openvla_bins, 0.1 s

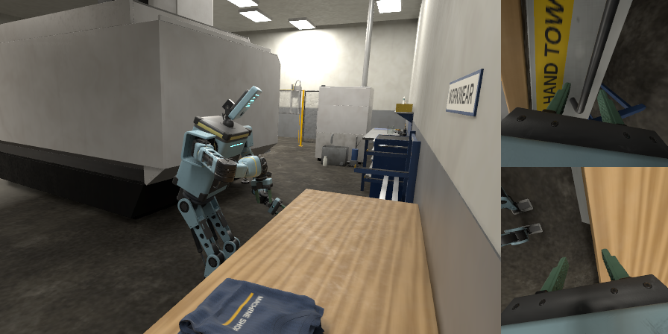R 78 189 1793, 16 98 13, 91 -9 -41, 62. L 248 325 2186, 80 56 -21, -46 81 37, 51. Base. Camera 1449, 2 -98 -20

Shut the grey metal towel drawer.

128 128 128 128 128 128 145 123 125 130 128 128 129 121 128 128 128
